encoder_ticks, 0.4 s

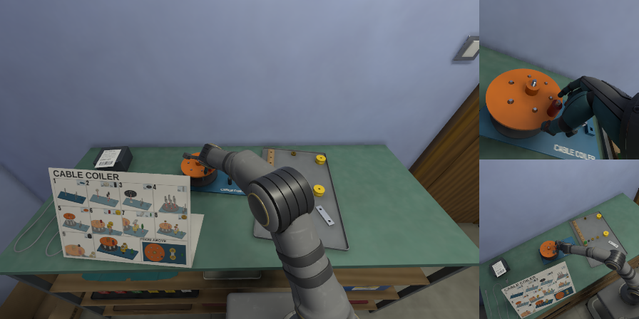R joints -28 37 2 83 -45 27 90, 599 268 115, 15 31 -94, 94 -34 4, 38, tips 13 5 104, 13 74 105, 5 37 62. Torso joints 517. Base. Camera 23 158 676, 74 -1 -68, -2 -100 0
1727,2467,2074,2990,1538,2359,3075,38,13,5,104,13,74,105,5,37,62,517,0,0,2048

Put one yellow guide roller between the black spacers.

1737,2449,2088,2978,1559,2387,3055,38,13,5,104,13,74,105,5,37,61,517,0,0,2048
